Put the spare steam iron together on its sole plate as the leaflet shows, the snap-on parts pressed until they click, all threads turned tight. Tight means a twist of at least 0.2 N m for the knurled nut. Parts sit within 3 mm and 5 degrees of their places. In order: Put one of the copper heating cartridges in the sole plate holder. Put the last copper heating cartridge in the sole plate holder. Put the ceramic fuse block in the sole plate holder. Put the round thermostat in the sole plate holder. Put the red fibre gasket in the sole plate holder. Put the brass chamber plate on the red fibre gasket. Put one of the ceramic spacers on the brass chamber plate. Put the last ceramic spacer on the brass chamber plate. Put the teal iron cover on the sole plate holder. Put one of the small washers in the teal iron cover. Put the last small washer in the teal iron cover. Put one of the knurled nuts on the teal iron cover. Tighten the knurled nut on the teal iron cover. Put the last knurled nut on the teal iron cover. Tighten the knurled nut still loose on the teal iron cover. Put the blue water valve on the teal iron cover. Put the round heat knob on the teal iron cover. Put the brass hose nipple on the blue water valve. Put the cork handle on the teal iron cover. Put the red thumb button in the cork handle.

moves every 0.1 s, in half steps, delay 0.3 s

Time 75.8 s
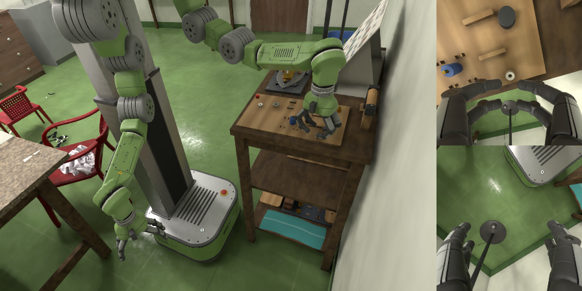C542 R410700358500600500590500543126t518426647i518574647m482574647r482426647e417617432 L559647413500600500569500428022t518519630i518481631m482481631r482519630e504591466

L501500503
L500500504
hold
hold
hold
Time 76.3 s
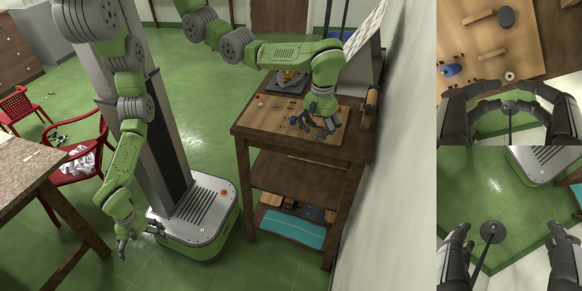C542 R410700358500600500590500543126t518426647i518574647m482574647r482426647e417617432 L559647413500600500569500428022t518519630i518481631m482481631r482519630e504591466

L499502502
L499508502
L499514502500502500500
L499520502
L499524502
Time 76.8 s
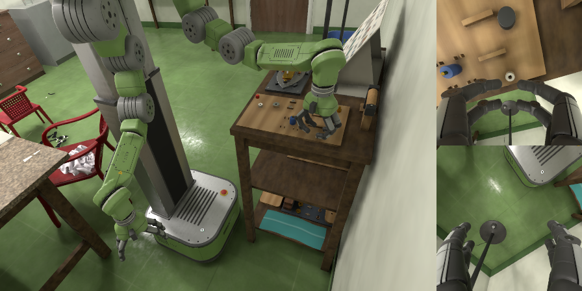C542 R410700358500600500590500543126t518426647i518574647m482574647r482426647e417617432 L559647413500600500569500428022t518519630i518481631m482481631r482519630e504591467

L500524504498500499500
L499518502
L499514502
hold
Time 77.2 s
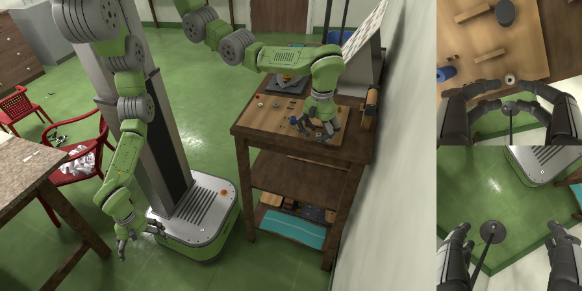C542 R410700358500600500590500543126t518426647i518574647m482574647r482426647e417617432 L559652413500600501569501427022t518519630i518481631m482481631r482519630e504592467

hold
hold
hold
hold
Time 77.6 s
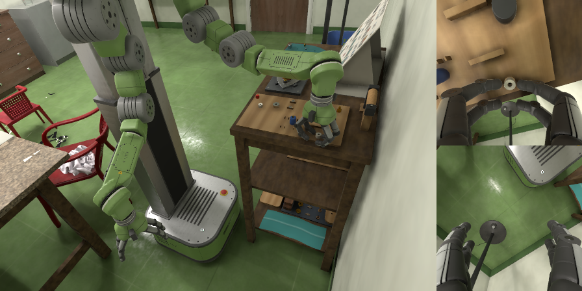C542 R410700358500600500590500543126t518426647i518574647m482574647r482426647e417617432 L559655413500600500569500427022t518519630i518481631m482481631r482519630e504594467

hold
L498498504
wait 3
L499498502t500494500i500505500m500505500r500495500
hold
Lt500495500i500505500m500505500r500495500
Lt500502500i500500499m500505500r500495500
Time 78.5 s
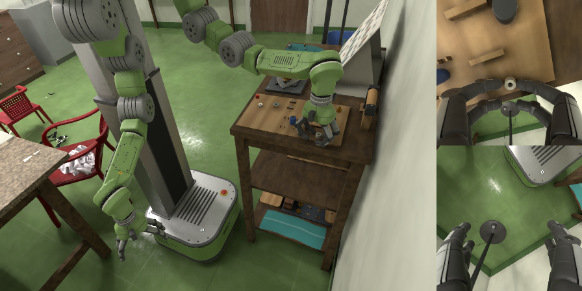C542 R410700358500600500590500543126t518426647i518574647m482574647r482426647e417617432 L559655413500600500569500427021t518519630i518481631m482481631r482519630e504594467

Lm500505500r500495500
Lm500505500r500495500
Lm500505500r500495500
Li500499501m500505500r500495500
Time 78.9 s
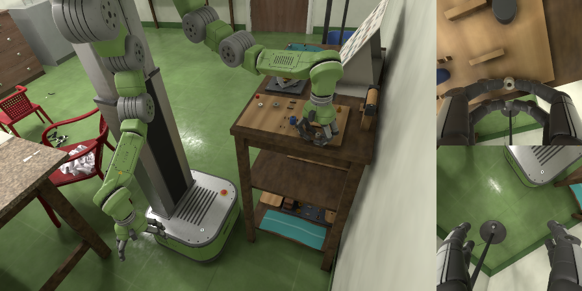C542 R410700358500600500590500543126t518426647i518574647m482574647r482426647e417617432 L559655413500600500569500427015t518515631i518484631m482487631r482512631e504594467

Lt500499500m500503500r500498500
Lt500495498i500505498m500504497r500496497
Lt500497500i500502500m500503499r500497500
Lt500499500i500501500m500501499r500499500
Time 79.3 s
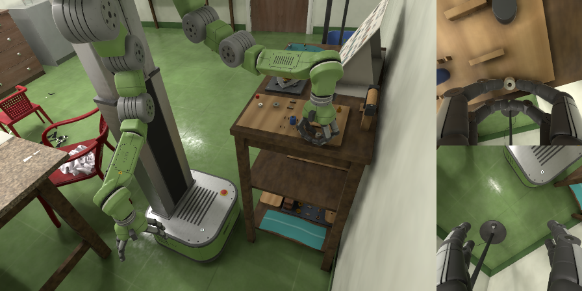C542 R410700358500600500590500543126t518426647i518574647m482574647r482426647e417617432 L559655413500600500569500427017t518516631i518484630m482493631r482507631e504594467

Lt500497499i500504498m500505498r500495498
Lt500493497i500510495m500510494r500491494
Lt500492495i500513493m500513492r500488492
Li500512494
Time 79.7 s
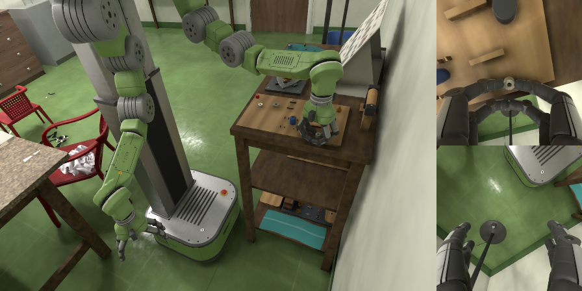C542 R410700358500600500590500543126t518426647i518574647m482574647r482426647e417617432 L559655413500600500569500427014t518514631i518484631m482493631r482507631e504594467

Lt500492495i500512494m500513492r500487492
Lt500492496
hold
hold
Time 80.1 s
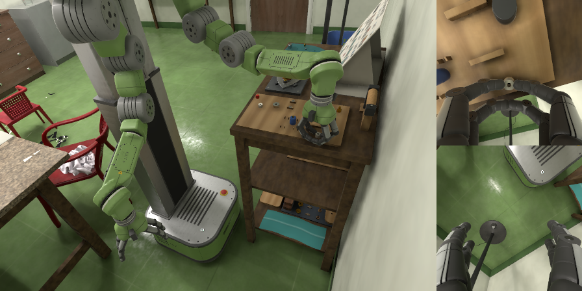C542 R410700358500600500590500543126t518426647i518574647m482574647r482426647e417617432 L559655413500600500569500427012t518513630i518485630m482494630r482506630e504594467

L498484508
L497470519500498500500
L496462547500492500500
L494462576500486500500
L493464596500484500500
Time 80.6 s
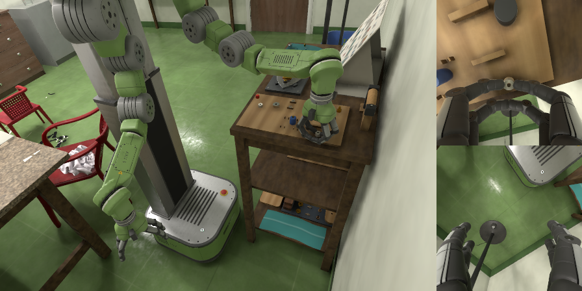C542 R410700358500600500590500543126t518426647i518574647m482574647r482426647e417617432 L559653414500600500569500427011t518513630i518485630m482494630r482506630e503594467

L492466602502482501500
L493468605503482504500
L493470605503482504500
L493472605502482501500
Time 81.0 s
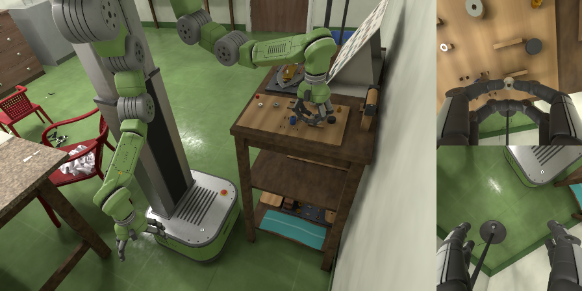C542 R410700358500600500590500543126t518426647i518574647m482574647r482426647e417617432 L558645430501600499575498434011t518513630i518485630m482494630r482506630e499597477

L493472605502482501500
L492472606502482501500
Re500502500 L492476606504482502500e471472543
Re500504500 L492478606504484502500e470466541
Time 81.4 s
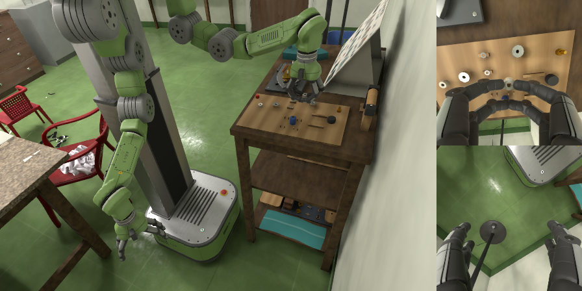C542 R410700358500600500590500543126t518426647i518574647m482574647r482426647e417617432 L557639452501600499583498445011t518513630i518485630m482494630r482506630e493598489

L494480607502482501500
L493486609502482501500
L491492608502482501500
L491504604502482501500
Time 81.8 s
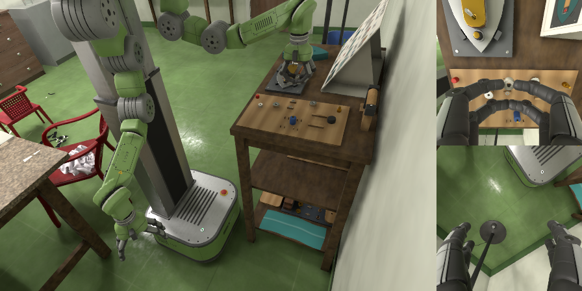C542 R410700358500600500590500543126t518426647i518574647m482574647r482426647e417618432 L555633474501600499590499456011t518513630i518485630m482494630r482506630e486594499

L492516593502484501500
L496528563504490502500
L496532534502494501500
L498520512
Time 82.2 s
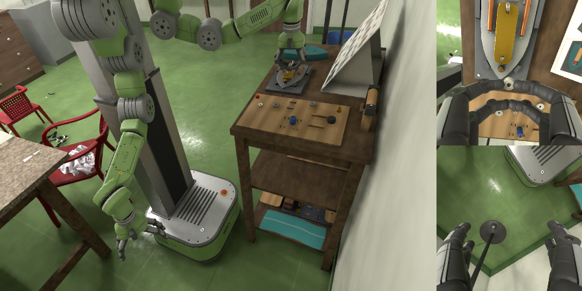C542 R410700358500600500590500543126t518426647i518574647m482574647r482426647e417618432 L554633496501600499595499468011t518513630i518485630m482494630r482506630e481593505

L498508504
L500500500502500501500
hold
hold
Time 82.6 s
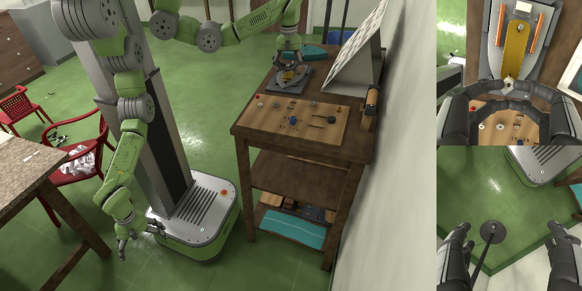C542 R410700358500600500590500543126t518426647i518574647m482574647r482426647e417618432 L553638502500600499596500472011t518513630i518485630m482494630r482506630e479596507

L497500501
hold
L497500501
L496500498
hold
L497500501
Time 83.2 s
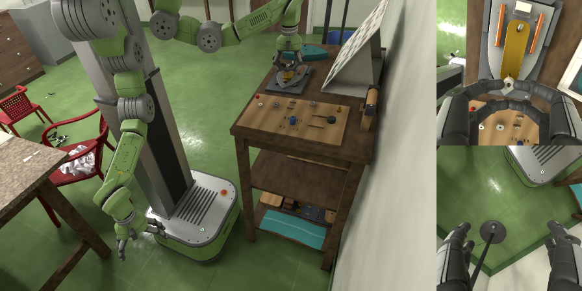C542 R410700358500600500590500543126t518426647i518574647m482574647r482426647e417618432 L553638502500600500596500472011t518513630i518485630m482494630r482506630e479596507

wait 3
L499500502
L499504502499500502500
L499508502
L498510499
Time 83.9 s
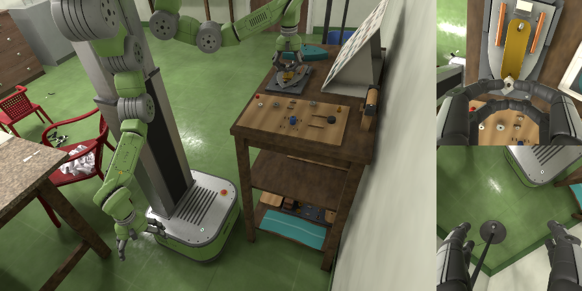C542 R410700358500600500590500543126t518426647i518574647m482574647r482426647e417618432 L553638502500600500596500472011t518513630i518485630m482494630r482506630e479596507

L498510499
L497510501
L499510502
L499510502
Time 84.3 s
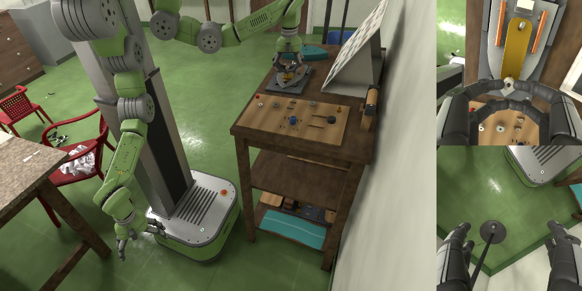C542 R410700358500600500590500543126t518426647i518574647m482574647r482426647e417618432 L553640502499600500596501472011t518513630i518485630m482494630r482506630e479596507

L497510501
L497510501
L497510501
L497510501
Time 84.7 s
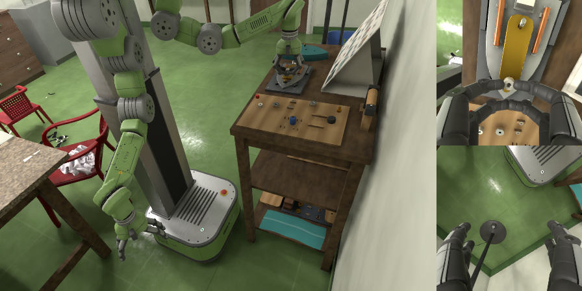C542 R410700358500600500590500543126t518426647i518574647m482574647r482426647e417618432 L553642502499600500596501472011t518513630i518485630m482494630r482506630e479598507

L497510501
L497510501
L497510501
L497508501
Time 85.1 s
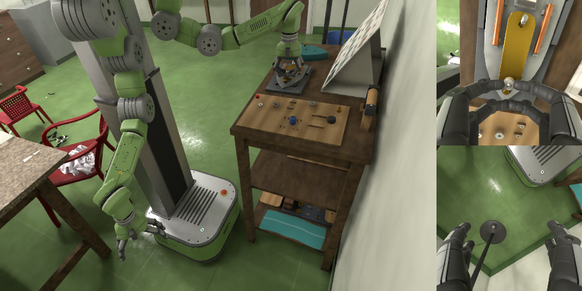C542 R410700358500600500590500543126t518426647i518574647m482574647r482426647e417618432 L553644502499600500596501472011t518513630i518485630m482494630r482506630e479599507

hold
hold
Lt500494497i500510496m500510495r500490495
L499498502t500498499i500503499m500504498r500496498
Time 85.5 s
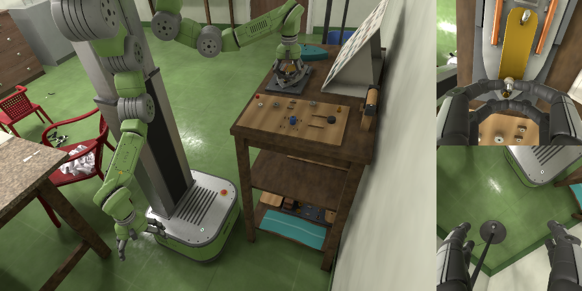C542 R410700358500600500590500543126t518426647i518574647m482574647r482426647e417618432 L553647502499600500596501472011t518513630i518485630m482494630r482506630e479600507

L499496502t500501500i500499500m500499500r500501500
Lt500501500
Lt500502500i500498500m500498500r500502500
L497498501t500502499m500498499r500502499
Lt500504499i500496499m500496499r500504499
Li500497500
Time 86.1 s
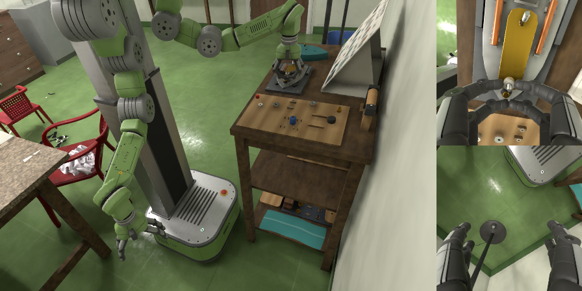C542 R410700358500600500590500543126t518426647i518574647m482574647r482426647e417618432 L553646502499600500596501472015t518515630i518484630m482493631r482507631e479600507

Lt500501500i500499500m500494500r500507500
Lt500499501i500502501m500494501
L500498500t500498501i500503500
Lm500497500r500502501
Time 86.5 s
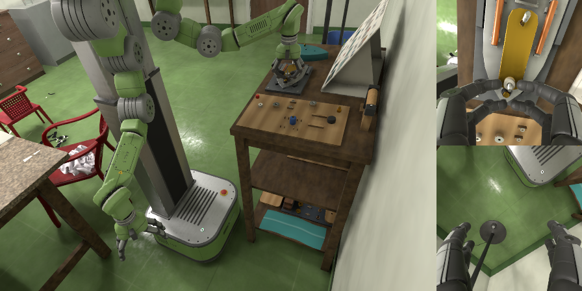C542 R410700358500600500590500543126t518426647i518574647m482574647r482426647e417618432 L553646502499600500596501472022t518518630i518481630m482489630r482511630e479600507

hold
hold
L498478499500498500500t500502500i500498500m500497500r500503500
L500452500500492500500
L504422493500468500500t500502500
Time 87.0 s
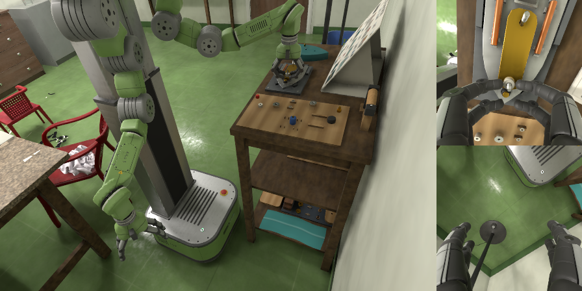C542 R410700358500600500590500543126t518426647i518574647m482574647r482426647e417618432 L553646502499600500596501472018t518517631i518483630m482484631r482516631e479600507

L506404480500444500500
L503420454500426500500
L494454429500418500500
L470500415500416500500
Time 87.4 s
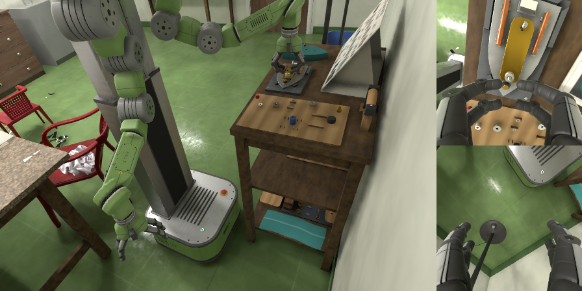C542 R410700358500600500590500543126t518426647i518574647m482574647r482426647e417618432 L554637502499600500598501482021t518518631i518481630m482481631r482519631e480596507

L446536413500416500500
L426554421500414500500
L415558429500414500500e442548504
Re499490497 L412558439497418501500e440538512
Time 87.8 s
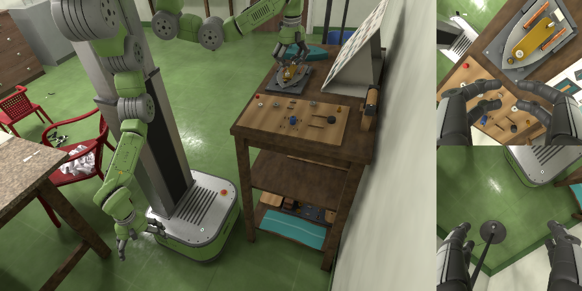C542 R410700358500600500590500543126t518426647i518574647m482574647r482426647e417618432 L552627488500600500592500538022t518519630i518481630m482481631r482519631e482592504

L417556448497426501500e444534516
L435544464497448501500e458522516
Re500500500 L455536479499470502500e472516515
L480516492e487506507
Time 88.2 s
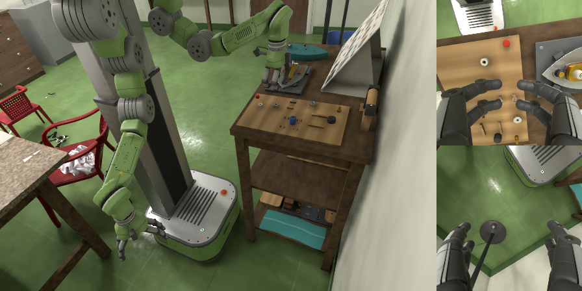C542 R410700358500600500590500543126t518426647i518574647m482574647r482426647e417617432 L536639472501600501553499585022t518519630i518481630m482481631r482519631e470603504

L494506499499496502500e496504503
Le499502502
L500500500
hold
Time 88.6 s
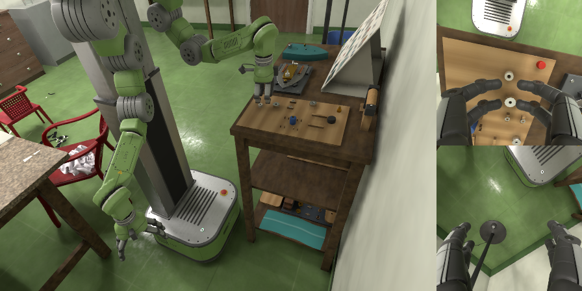C542 R410699358500600500590500543126t518426647i518574647m482574647r482426647e417617432 L526646467501600501529499596022t518519630i518481630m482481631r482519631e464606507

L499504502
L499510502
L500516500
L500522500
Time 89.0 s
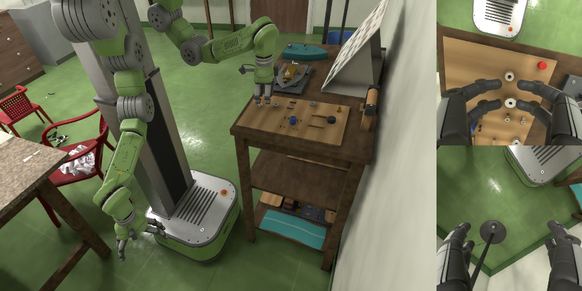C542 R410700358500600500590500543126t518426647i518574647m482574647r482426647e417617432 L526646467500600500528500596022t518519630i518481630m482481631r482519631e464606507

L499526502
L497528501498500499500
L499522502
L499514502
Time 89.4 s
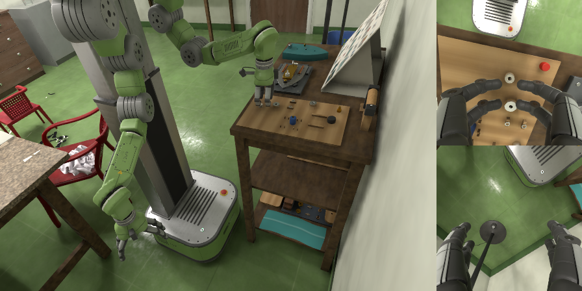C542 R410700358500600500590500543126t518426647i518574647m482574647r482426647e417617432 L526650467500600500528500596022t518519630i518481630m482481631r482519631e464608507

hold
hold
L500500500
hold
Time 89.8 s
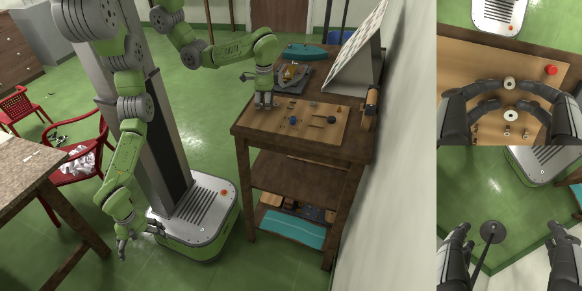C542 R410700358500600500590500543126t518426647i518574647m482574647r482426647e417617432 L526654467500600500528500596022t518519630i518481630m482481631r482519631e463611507

Lt500496500i500503500m500503500r500497500
Lt500494500i500505500m500505500r500495500
Lm500505500r500495500
Lt500497500i500505500m500505500r500495500
Lt500502500i500500499m500505500r500495500
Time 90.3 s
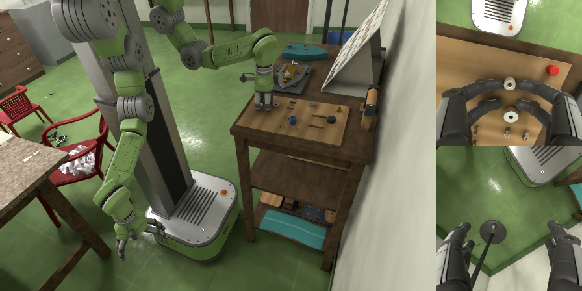C542 R410700358500600500590500543126t518426647i518574647m482574647r482426647e417617432 L526655467500600500528500596018t518517631i518482630m482482631r482518631e463611507

Lm500505500r500495500
Lm500505500r500495500
Lm500505500r500495500
Li500500501m500505500r500495500
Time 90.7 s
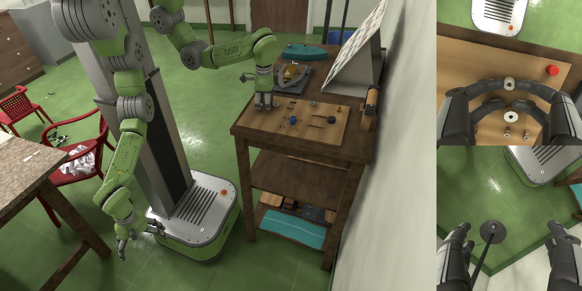C542 R410700358500600500590500543126t518426647i518574647m482574647r482426647e417617432 L526655467500600500528500596015t518515631i518484631m482488631r482512631e463611507

Lt500497499i500503499m500502498r500497498
Lt500493497i500508497m500507495r500493495
Lt500490495i500513493m500511492r500489492
Lm500511493r500489493
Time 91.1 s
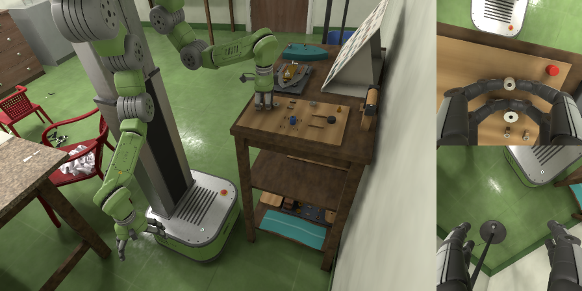C542 R410700358500600500590500543126t518426647i518574647m482574647r482426647e417617432 L526655467500600500528500596016t518516631i518484630m482493631r482507631e463611507

Lt500492496i500513494m500511494
hold
hold
L499484502r500489493
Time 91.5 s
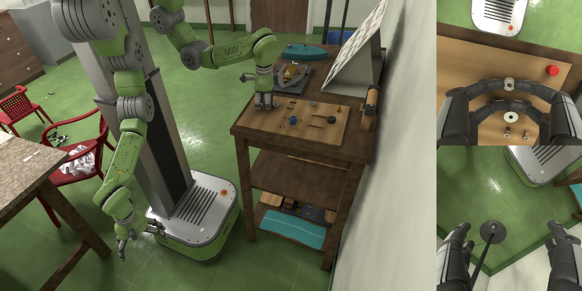C542 R410700358500600500590500543126t518426647i518574647m482574647r482426647e417617432 L526655467500600500528500596012t518513630i518486630m482494629r482506629e463611507

L504466505
L524454519500502500500
L545448535500506500500
L564450551500506500500
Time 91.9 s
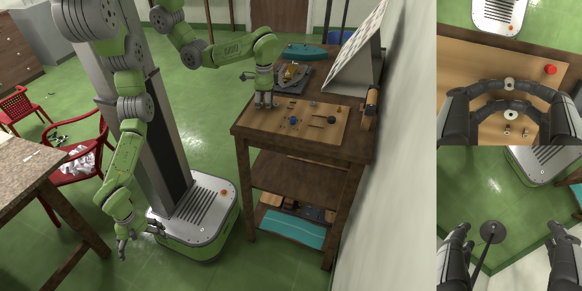C542 R410700358500600500590500543126t518426647i518574647m482574647r482426647e417617432 L526653467500600500528500596011t518513630i518486630m482494630r482506630e463611507

L572458560502506501500
Re500502500 L574466566503506499500e543454495
L572472569501506498500
L570476573501506498500
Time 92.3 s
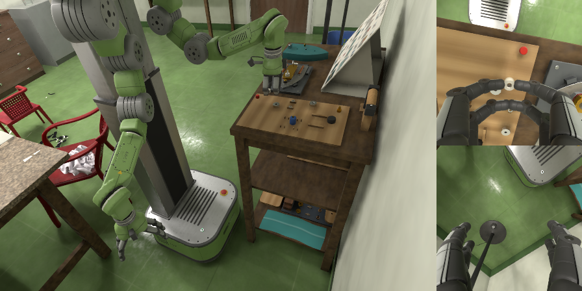C542 R410700358500600500590500543126t518426647i518574647m482574647r482426647e417617432 L536643475500600499532501595011t518513630i518486630m482494630r482506630e468605505

L569480576501508498500
L564482581501508498500
L560484583501506498500
L556486588501506498500
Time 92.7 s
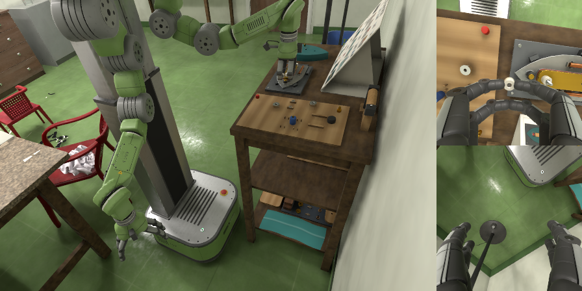C542 R410700358500600500590500543126t518426647i518574647m482574647r482426647e417617432 L552637490499600500536501593011t518513630i518486630m482494630r482506630e478597505

L547492592501506498500
L534500592501506498500
L519510584501506498500
L507520560504506497500
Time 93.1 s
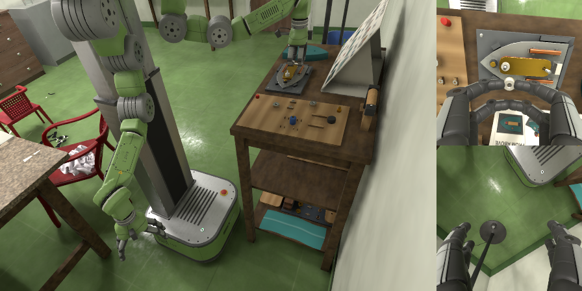C542 R410700358500600500590500543126t518426647i518574647m482574647r482426647e417617432 L564634508499600499541501591011t518513630i518486630m482494630r482506630e489592508

L500524531
L496516512
hold
hold
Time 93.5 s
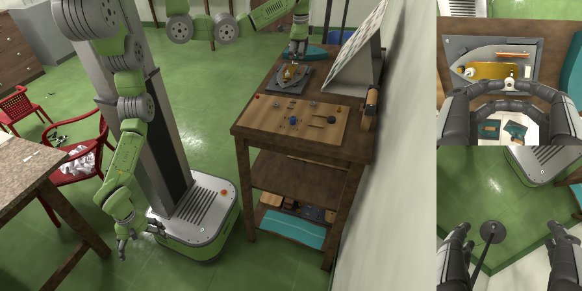C542 R410699358500600500590500543126t518426647i518574647m482574647r482426647e417617432 L568637523500600500545500589011t518513630i518486630m482494630r482506630e494592513

hold
hold
L498500499
L498502499
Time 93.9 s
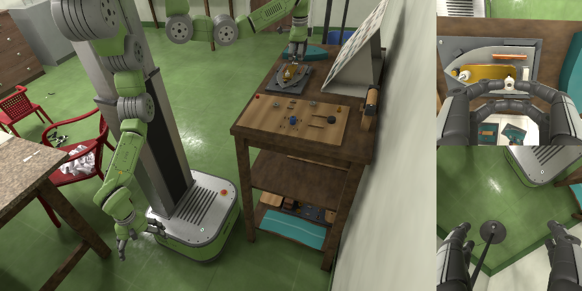C542 R410700358500600500590500543126t518426647i518574647m482574647r482426647e417617432 L568639524500600500545500589011t518513630i518486630m482494630r482506630e494593513

L498504499
L497506501
L497510501
L497510501
L497508501
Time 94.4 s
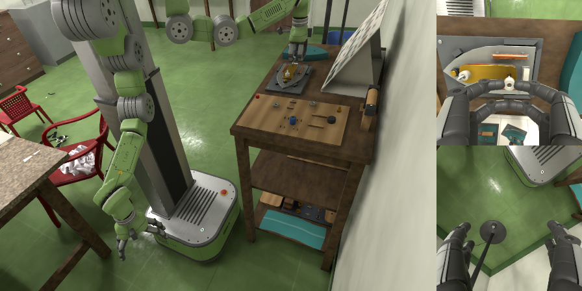C542 R410700358500600500590500543126t518426647i518574647m482574647r482426647e417617432 L568639524500600500545499589011t518513630i518486630m482494630r482506630e494594513

L497510501
L498510499
L498510499
L497508501
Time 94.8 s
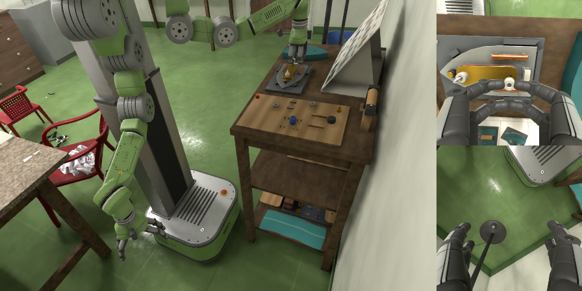C542 R410700358500600500590500543126t518426647i518574647m482574647r482426647e417617432 L568641524500600500545499589011t518513630i518486630m482494630r482506630e493595513

L497510501
L497510501
L498508499
L498508499
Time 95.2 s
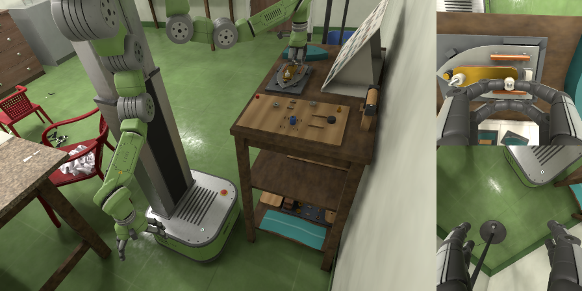C542 R410700358500600500590500543126t518426647i518574647m482574647r482426647e417617432 L568644524500600500545499589011t518513630i518486630m482494630r482506630e493596513

L497508501
L497506501
hold
hold
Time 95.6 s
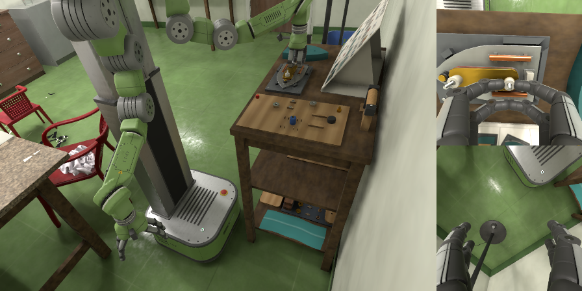C542 R410700358500600500590500543126t518426647i518574647m482574647r482426647e417617432 L568646524500600501545499589011t518513630i518486630m482494630r482506630e493597513

Lt500496498i500507497m500506497r500494497
L497498501t500499500i500501500m500501500r500499500
L497496501t500501500i500499500m500499500r500501500
Lt500502500i500498500m500498500r500502500
